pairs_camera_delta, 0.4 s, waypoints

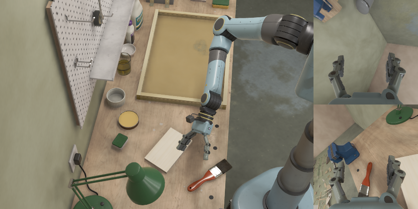R 142 202 1742, -33 94 -3, -73 -23 65, 104. L 615 561 1389, -77 62 16, 61 78 -12, 104. Camera 1684, 0 -60 -80

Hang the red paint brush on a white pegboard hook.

R: position x=+5 y=+9 z=+10 rotation rx=+4.3 ry=+1.8 rz=+1.9 grip=-49 | L: position x=+0 y=+0 z=+0
